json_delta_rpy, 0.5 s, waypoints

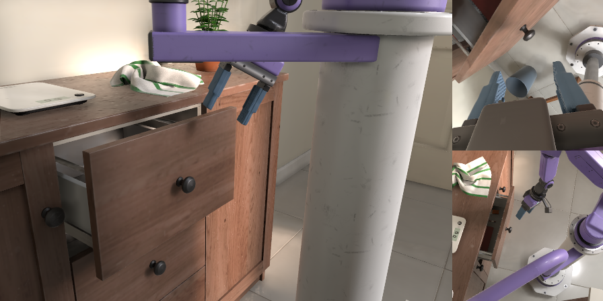R 261 123 811, -4 46 -89, 19 -87 -45, 66. Camera -417 238 980, 93 -16 -34, -16 -99 2

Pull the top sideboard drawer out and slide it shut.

{"arm": {"position": {"x": -5.3, "y": 0.7, "z": -110.5}, "rotation": {"roll": 30.6, "pitch": -4.8, "yaw": 11.9}}}
